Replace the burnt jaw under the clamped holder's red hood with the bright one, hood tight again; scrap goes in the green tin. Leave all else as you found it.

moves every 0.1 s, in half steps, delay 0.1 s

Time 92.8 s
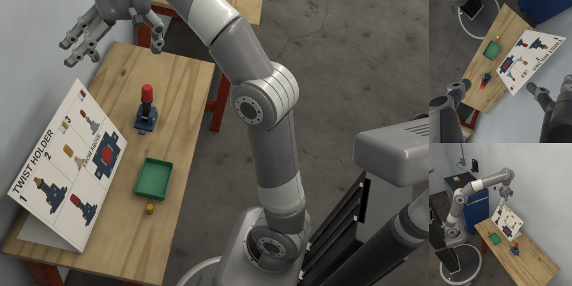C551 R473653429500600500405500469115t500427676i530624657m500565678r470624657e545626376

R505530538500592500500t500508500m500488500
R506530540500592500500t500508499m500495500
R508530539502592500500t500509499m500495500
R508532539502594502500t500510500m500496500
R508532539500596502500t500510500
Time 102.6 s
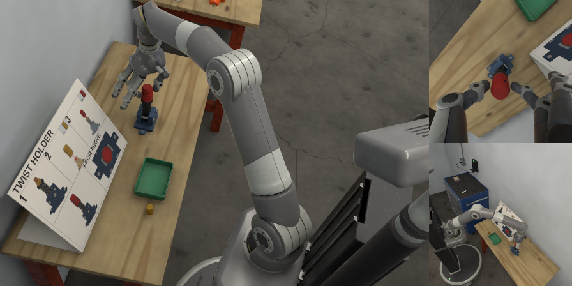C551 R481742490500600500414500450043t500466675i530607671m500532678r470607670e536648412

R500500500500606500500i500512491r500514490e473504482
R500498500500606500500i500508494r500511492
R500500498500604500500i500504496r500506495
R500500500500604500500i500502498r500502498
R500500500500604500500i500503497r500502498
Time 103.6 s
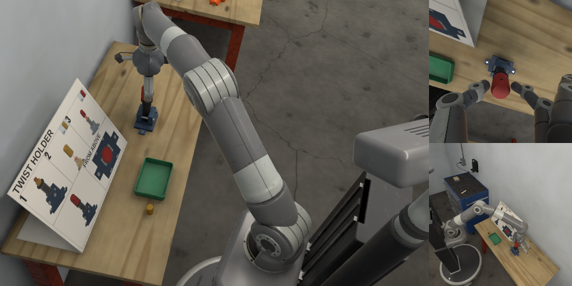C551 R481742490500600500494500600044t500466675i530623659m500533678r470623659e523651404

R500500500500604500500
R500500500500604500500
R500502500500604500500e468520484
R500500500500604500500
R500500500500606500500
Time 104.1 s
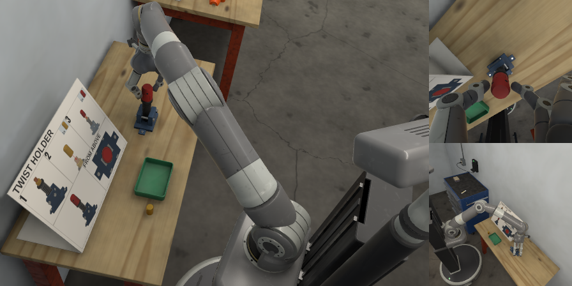C551 R481742490500600500582500557044t500466675i530623659m500533678r470623659e515655400

R500500500500604500500
R500500500500604500500
R498500500500604500500
R500500500500604500500
R500502500500604500500
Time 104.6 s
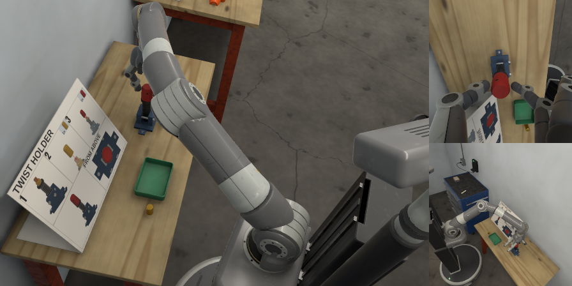C551 R481742490500600500592500460044t500466675i530623659m500533678r470623659e507661396

R500502500500604500500
R500500500500604500500
R500500500500604500500e469544492
R500500500500604500500
R500500500500600498500
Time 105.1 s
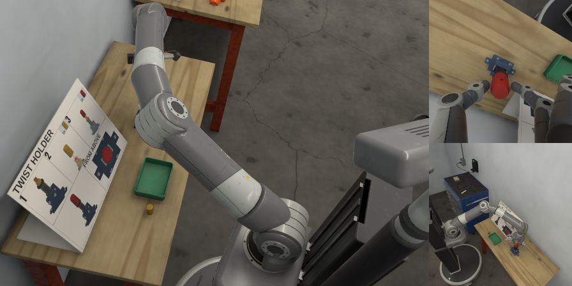C551 R481742490500600500514500401044t500466675i530623659m500533678r470623659e499671393

R500500500500564500500
R500502500500522500500
R502500500
hold
Rt500503501i500502498m500496500r500502498
Rt500511501m500489500
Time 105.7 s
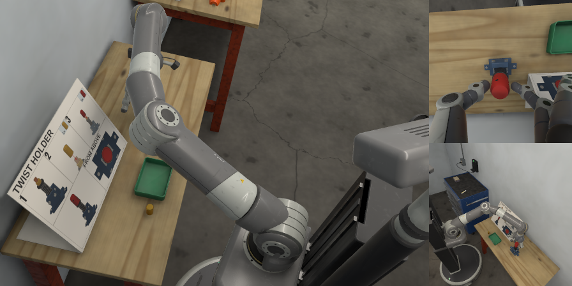C551 R481742490500600500475500403044t500466675i530623659m500533678r470623659e496677393

Rt500504499i500501499m500492498r500501499
Rt500502500i500503497m500498500r500502498
Rt500507498i500502498m500490497r500502498
R500500500500494500500t500516495i500499501m500478492r500499501
R500500500500484500500t500523492i500495504m500467486r500495504
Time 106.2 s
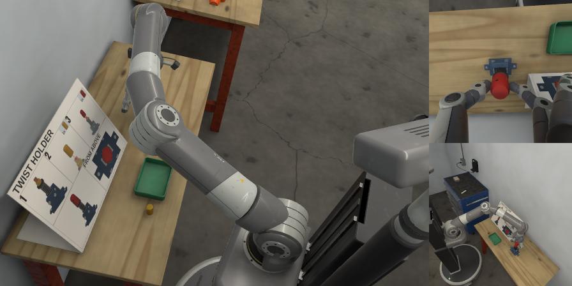C551 R481742490500600500475500403034t500470676i530621660m500527678r470621660e496677393

R500498500500452500500i500493506r500492506
R500498500500416500500i500492506r500491506
R500498500500398500500i500492506m500469487r500492506
R500498500500396500500i500493505r500492505
R500498500500396500500r500492505
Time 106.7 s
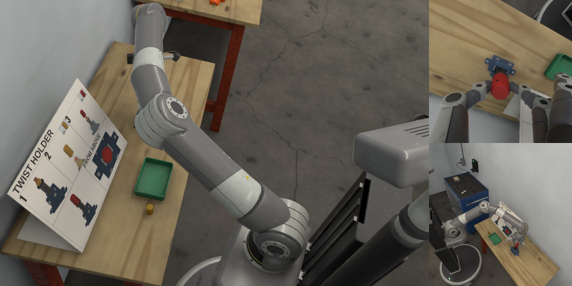C551 R481742490500600500532500405030t500472676i530612668m500525678r470611668e500670393

R500498498500396500500i500498501r500496502
R500498498500396500500r500495503
R500498500500396500500
R500498500500396500500i500497502r500495502
R500498498500396500500i500495503r500498501
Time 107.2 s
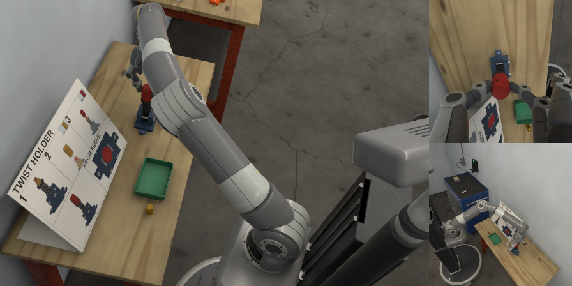C551 R481742491500600500597500477030t500472676i530607670m500526678r470602673e508661396

R500498498500396500500i500496502r500498501
R500498498498396500500r500497501e524482513
R500498498498396500500i500498501r500497501
R500498498500396500500i500496502r500498501
R502498498500396502500m500468487r500498501
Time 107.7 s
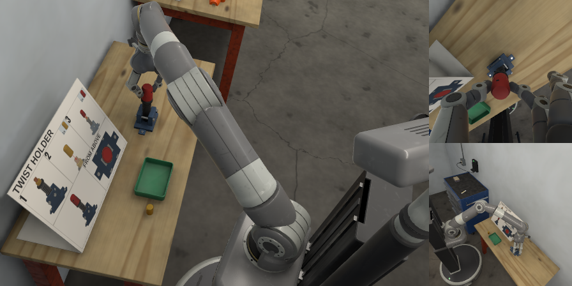C551 R481742491500600500571500570030t500472676i530603673m500526678r470597675e516655400

R500498500500396500500
R500498500500396500500
R500498498500396500500i500498501
R500498498498396500500
R500498500498396500500
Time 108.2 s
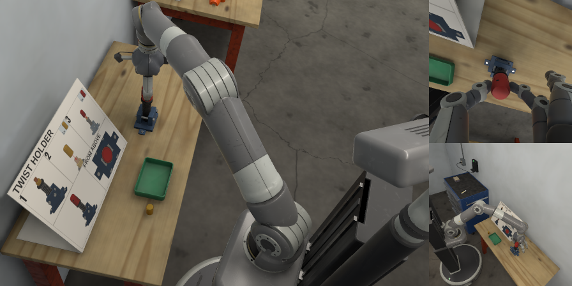C551 R481742490500600501478499598030t500472676i530599675m500526678r470595676e523650404

R500498500500396500500
R500498498500396500500
R500500500500396500500
R500500500500396500500
R500498498500396500500
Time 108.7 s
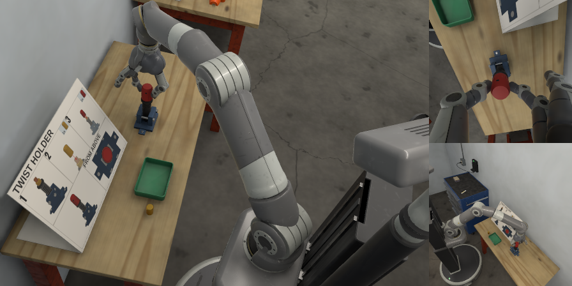C551 R481742491500600500406500533030t500472676i530598675m500526678r470595676e530648408

R500498500500396500500
R500500500500396500500
R500498498500396498500
R500498500500396498500
R500500500500396500500
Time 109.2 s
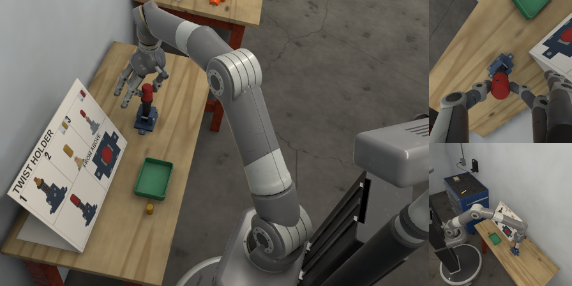C551 R481742490500600500422500438030t500472676i530598675m500526678r470595676e536648412

R500500498500396500500e513500508
R500498498500400500500
R500500498500436500500
R500500498500478500500
hold
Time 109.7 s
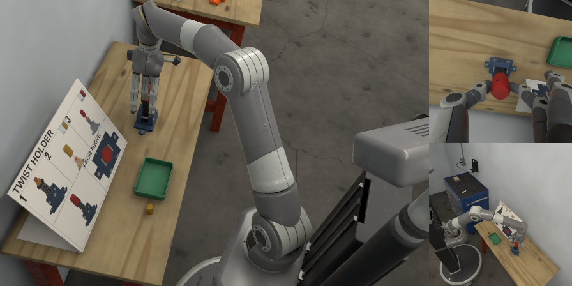C551 R481742491500600500498500400030t500472676i530598675m500526678r470595676e540648415

hold
Rt500512496m500482494
R500500498500502500500t500501500m500498500
Rt500499500m500501500
R500500500500508500500t500498500m500503500
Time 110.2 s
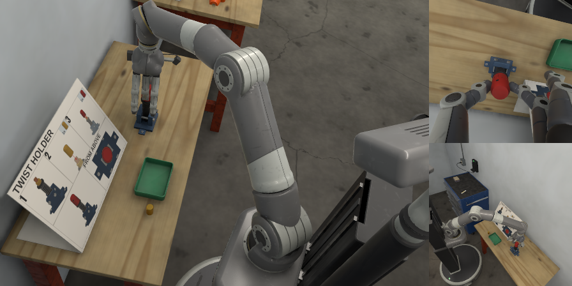C551 R481742490500600500499500400033t500470676i530598675m500526678r470595676e540648415

R500500500500542500500t500497500m500503500
R500500500500580500500t500496500i500506497m500505500r500507497
R502500500500600500500t500495500i500515491r500517491
R500500500500606500500t500497500i500520487r500517490
R500500500500606500500i500518487r500514491
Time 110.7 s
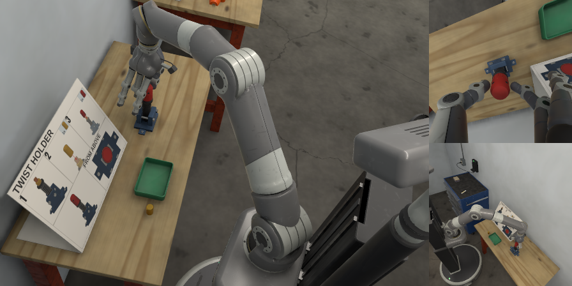C551 R481742490500600500440500420043t500465676i530607670m500532678r470607671e537648413

R500498500500604500500i500513490r500511492
R502498500500604500500r500510492
R500500500500604500500i500504496
R500500500500604500500i500502498r500505496
R500500500500604500500r500504496
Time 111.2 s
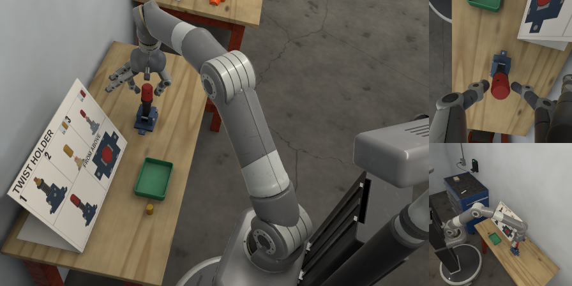C551 R481742490500600500400500509045t500465676i530623658m500533678r470621661e532648410

R500500500500606500500
R500500500500606500500
R500500500500604500500
R500500498500604500500e471510482
R500500498500604500500
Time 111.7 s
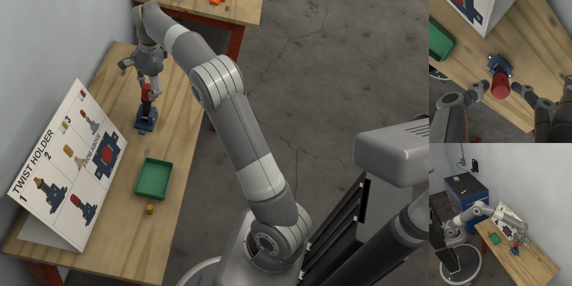C551 R481742490500600500455500590045t500465676i530625657m500533678r470624657e526650406

R500500498500604500500
R502500502500604500500
R500500500500604500500
R498500500500604500500
R500500500500606500500
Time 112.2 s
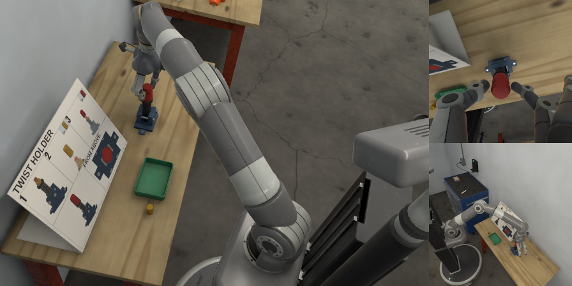C551 R481742490500600500553500585045t500465676i530625657m500533678r470624657e519653401

R500500500500606500500
R500502500500604500500
R500500500500604500500
R500500500500604500500e466526485
R500500500500604500500
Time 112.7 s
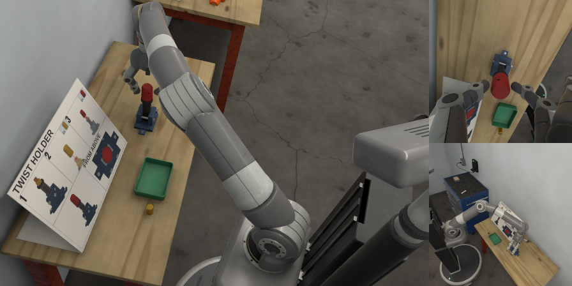C551 R481742490500600500600500499045t500465676i530625657m500533678r470624657e511658398

R500502498500604500500
R500500500500604500500
R500500500500604498500
R500500500500604498500
R500502500500604500500
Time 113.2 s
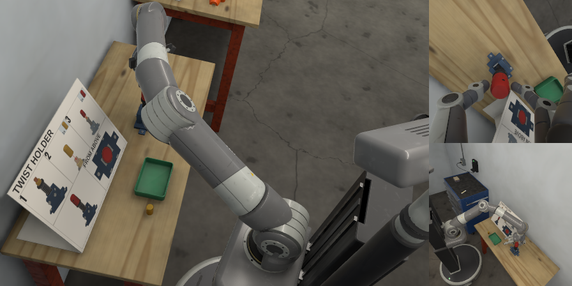C551 R481742490500600500552500414045t500465676i530625657m500533678r470624657e503666394

R500500500500604500500
R500500500500600500500
R500500500500564500500
hold
hold
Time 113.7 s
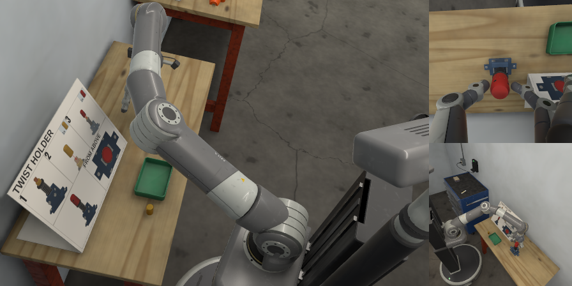C551 R481742490500600500474500403045t500465676i530625657m500533678r470624657e496676393

hold
R500500500500500500500t500504500m500497500
R500500500500502500500t500511500m500489500
Rt500506498i500498502m500492498r500498502
R500500500500498500500t500503500i500501500m500498500r500501500
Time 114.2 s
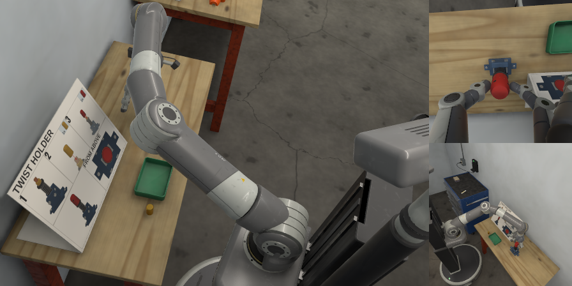C551 R481742490500600500474500403035t500469676i530625657m500527678r470624657e496676393

R500500500500492500500t500506498i500499501m500491497r500499501
R500500500500482500500t500515496i500495504m500479493r500495505
R500500500500448500500t500522492i500492507m500468487r500492507
R500500500500412500500i500492506m500468487r500491507
R500498500500398500500t500521492i500494505r500491507e523466505
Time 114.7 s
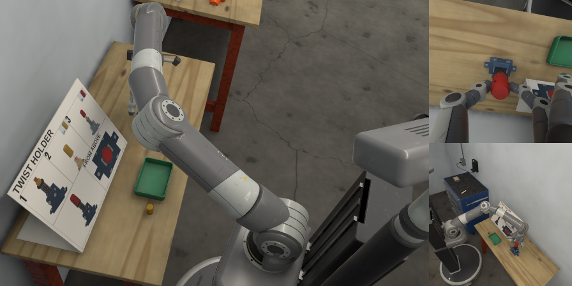C551 R481742490500600500504500400031t500471675i530616664m500526677r470619662e498674393

R500498500500396500500i500494504r500493505
R500498500500394500500i500493505r500494504
R500498500500396500500i500494504
R500498498500396500500i500495503r500495503
R500498498500396502500
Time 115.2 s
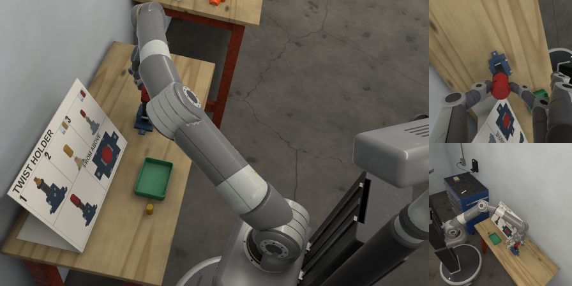C551 R481742491501600500587499450031t500472675i530607671m500526677r470608670e505664395

R500498500500396502500i500498501r500495503
R500498498500396500500i500497502r500496502
R500498498500396500500
R500498500500396500500r500497501
R500498498500396500500t500520493i500500499r500496502
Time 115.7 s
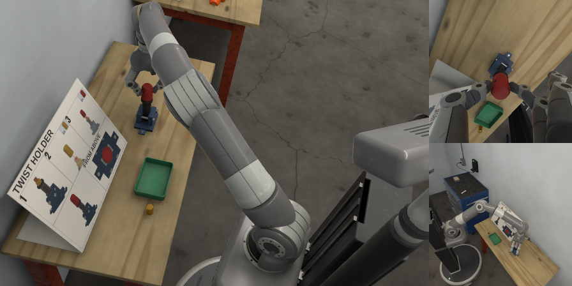C551 R481742491500600500588500548031t500472675i530603673m500526677r470602673e513656399

R500498498498398500500
R500498498498396500500i500499500r500496502
R500498498500396502500i500495502
R502498498500396502500e522488511
R500498500498396500500i500495502r500498501
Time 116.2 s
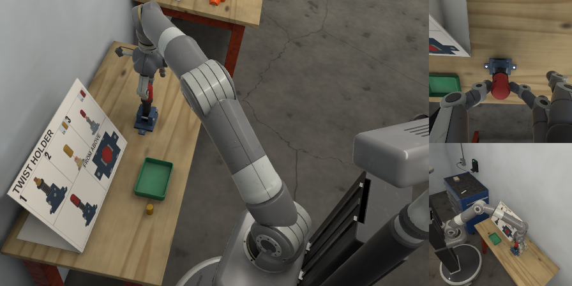C551 R481742490500600501507499600031t500472675i530599674m500526678r470597676e521651403

R500498500500396498500i500496502
R502498498500396500500
R500498498498396500500
R500500500498396500500
R500500500500396500500
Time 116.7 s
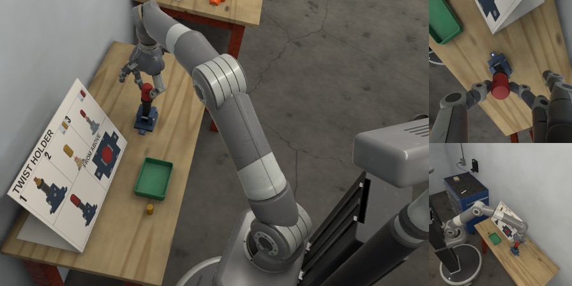C551 R481742491500600500419500558031t500472675i530595676m500526678r470596676e528649406

R500498498500396500500
R500498498500396500500
R500500500500396500500
R500500500500396498500
R500500500500396498500
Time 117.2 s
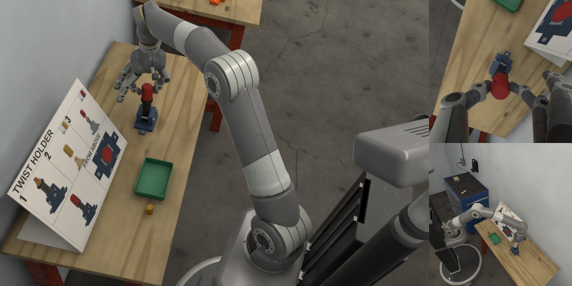C551 R481742490500600500407500462031t500472675i530594676m500526678r470596676e534648411

R500500500500396500500
R500498498500396500500
R500500500500396500500
R500500500500404500500
R502496500500442500500
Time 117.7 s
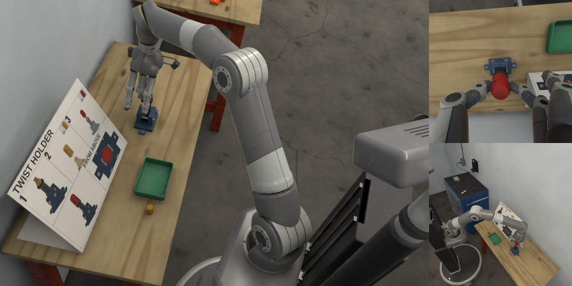C551 R481742490500600500482500402031t500472675i530594676m500526678r470596676e539648415

R500494500500480500500
hold
hold
hold
hold
R500486500
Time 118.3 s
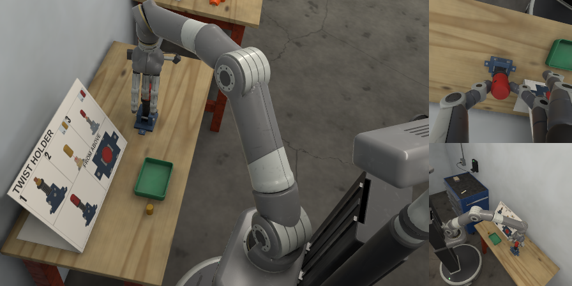C551 R481741490500600500500500400031t500472675i530594676m500526678r470596676e541648415

R500474500
R502462498
R500452500
R500444500
R506444499500502500500
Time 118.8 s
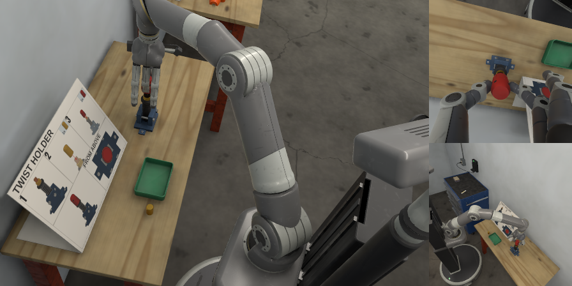C551 R481731490500600500499500400031t500472675i530594676m500526678r470596676e541647414

R537462493500508500500
R569486488500514500500
R579524489500518500500
R573556490498520500500
R557580490498522498500
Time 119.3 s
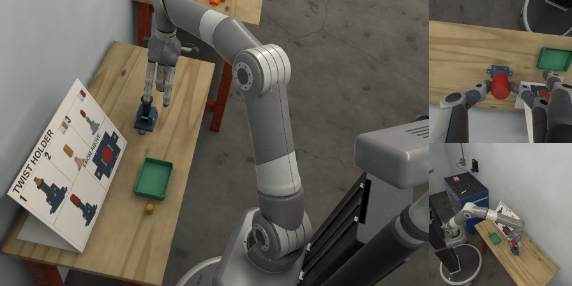C551 R495729488499600501488501401031t500472675i530594676m500526678r470596676e548639408

R546590494500522498500
R534596495500522500500
R523598495500520500500
R514594496500516500500e483518521
R506588497500514500500
